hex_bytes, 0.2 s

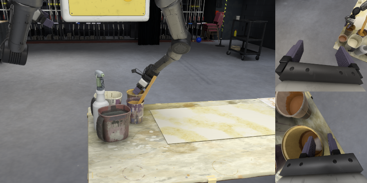R 2 550 1461, -57 82 7, 24 9 97, 37. L -501 100 1379, 59 50 63, 52 36 -77, 94. Base. Camera 665, 1 35 94, 100 -2 0

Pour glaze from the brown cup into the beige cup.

7FD7FC82C807803800FC4800800800800800800000800800800
